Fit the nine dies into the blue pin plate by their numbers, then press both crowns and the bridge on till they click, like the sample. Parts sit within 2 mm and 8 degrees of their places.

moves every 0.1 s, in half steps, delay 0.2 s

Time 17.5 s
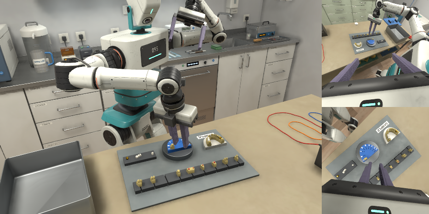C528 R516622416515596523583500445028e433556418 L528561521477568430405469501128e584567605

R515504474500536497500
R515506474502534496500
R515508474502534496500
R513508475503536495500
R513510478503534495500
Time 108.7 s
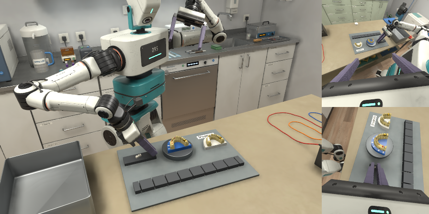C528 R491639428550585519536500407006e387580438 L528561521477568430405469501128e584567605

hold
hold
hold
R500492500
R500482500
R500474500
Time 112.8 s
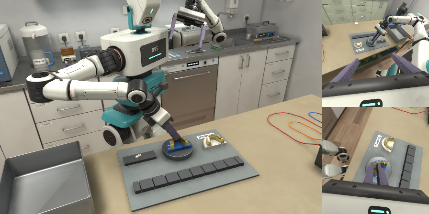C528 R513629439546585527551500414012e407567423 L528561521477568430405469501128e584567605

R500476500
R498466501
R496464498498498501508
R479474491494498508500
R460490484489496515500
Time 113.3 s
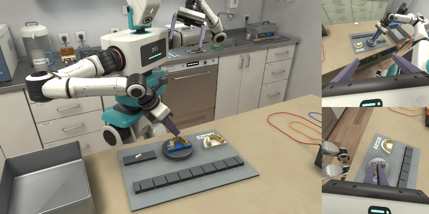C528 R513624439546585527551500414012e407567423 L528561521477568430405469501128e584567605

R446498478486494520500
R435502474483492523500
R431504472481492524500
R430508471481492527500
R430514471482492529500
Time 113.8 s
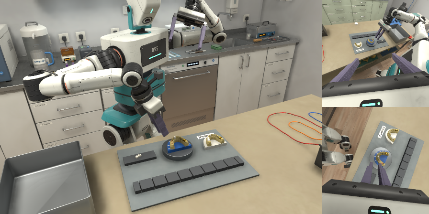C528 R499621434530594518556498417020e405567424 L528561521477568430405469501128e584567605

R430520471482492529500
R435526474484492524500
R446530478487494522500
R464532486492496515500
R481532493495498510500
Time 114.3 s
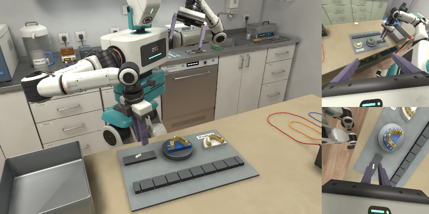C528 R480626426506600503562499422020e402568426 L528561521477568430405469501128e584567605

R492528497
R499522498
R500512500
hold
hold
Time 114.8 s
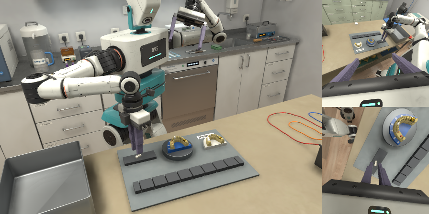C528 R476634424500600500563500423020e402569426 L528561521477568430405469501128e584567605

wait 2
R502510499500506500500
R502522499500514500495
R502526499
R502522499
R500514500500500500506
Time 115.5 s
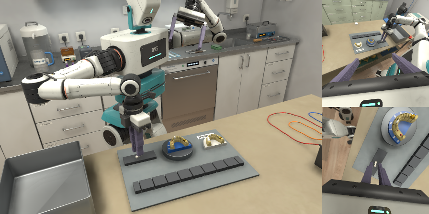C528 R477636424500600500559500419020e402570426 L528561521477568430405469501128e584567605

R500508500
hold
hold
R500500500500500500495
hold
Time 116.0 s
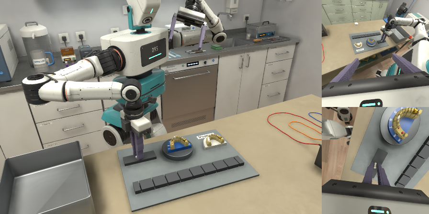C528 R477640424500600500558500419016e402570426 L528561521477568430405469501128e584567605

R500500500500500500495
R500498500500500500504
R500498500500500500504
R500500500500500500504
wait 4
R500492500
R500484500
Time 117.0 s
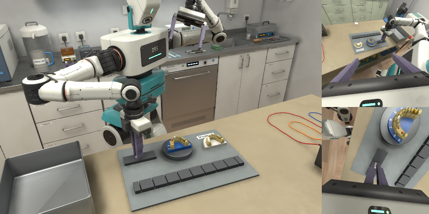C528 R477640424500600500558500419009e402570426 L528561521477568430405469501128e584567605

R501474502
R501466502
R510458502500492500500
R522454504500480500500
R533460508500472500500
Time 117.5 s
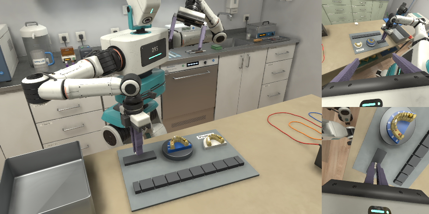C528 R477634424500600500558500419009e402569426 L528561521477568430405469501128e584567605

R538472510500468500500
R539480508500466500500
R540486510500466500500
R540490510500466500500
R540492510500466500500e539478490
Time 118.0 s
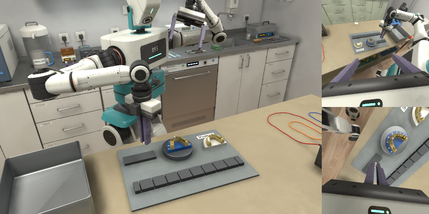C528 R486625426500600500578500437009e411564422 L528561521477568430405469501128e584567605

R539494508500466497500e539480493
R541496507500466497500e537480494
R539498508500466500500e542486493
R540498510500466500500e543488495
R538502510499468498500
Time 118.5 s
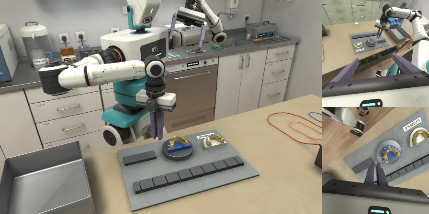C528 R497623429500600500594500466009e423559419 L528561521477568430405469501128e584567605

R535504507499470498500
R529506506500476500500
R521510506500482500500
R513518502
R504522502
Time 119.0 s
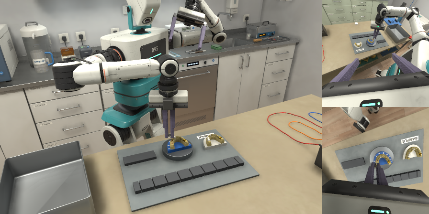C528 R507623431500600500600500495009e433556418 L528561521477568430405469501128e584567605

R500516500502500499500
R499508498
R500504500500500500500
hold
R500500500
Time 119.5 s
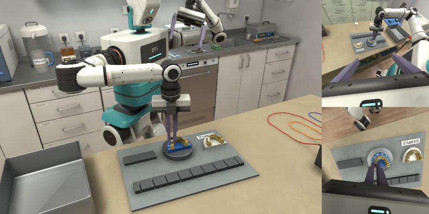C528 R509628431500600500600500499009e434558417 L528561521477568430405469501128e584567605

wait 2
R500500500
R500504500
R500508500
R500510500
R500510500
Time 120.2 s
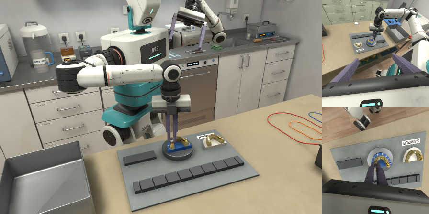C528 R509628431500600500600500499009e435558417 L528561521477568430405469501128e584567605

R500510500
R500508500
R500504500
hold
hold
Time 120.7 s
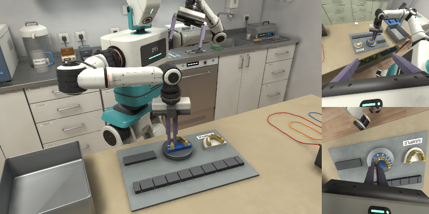C528 R509631431500600500600500499009e435559417 L528561521477568430405469501128e584567605

R500500500500500500515
R500500500500500500506
hold
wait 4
R500488500
R500474500
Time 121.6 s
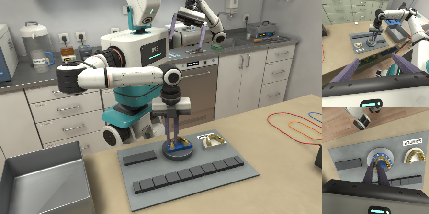C528 R509631431500600500600500499015e435559417 L528561521477568430405469501128e584567605

R500464500
R500458500500500500540
R501446502497500497540
R505436506493500492540
R508442509486500483540
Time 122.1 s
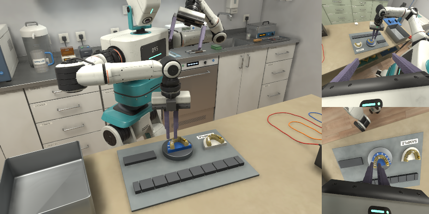C528 R509623431500600500600500499015e434557418 L528561521477568430405469501128e584567605

R510454512480500477540e470486505
R512470514481500475540e471488506
R510484512483500478540e474498504
R508494509486500483540
R505500506490500488521
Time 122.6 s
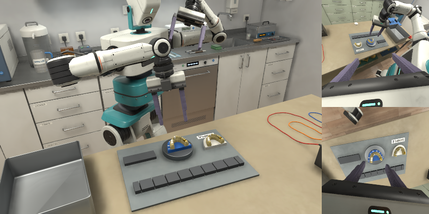C528 R511609434517597486598482500087e429553419 L528561521477568430405469501128e584567605

R503502503
hold
hold
hold
hold
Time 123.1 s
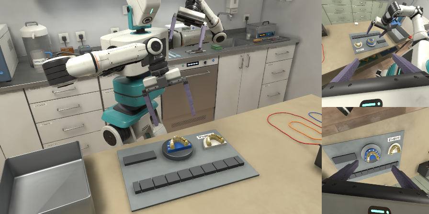C528 R512609435527594478596473502128e426553419 L528561521477568430405469501128e584567605

hold
hold
hold
hold
hold
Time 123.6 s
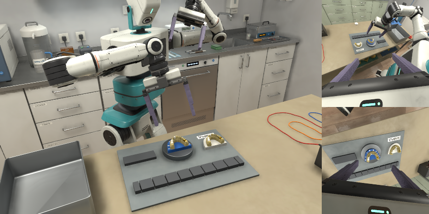C528 R512609435526594479596473502128e426553419 L528561521477568430405469501128e584567605

hold
hold
hold
hold
hold
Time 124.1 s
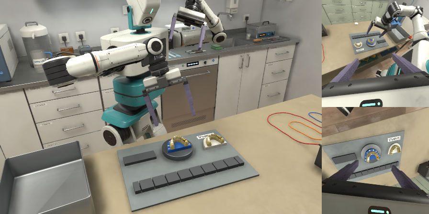C528 R512609435526594479596473502128e426553419 L528561521477568430405469501128e584567605

done
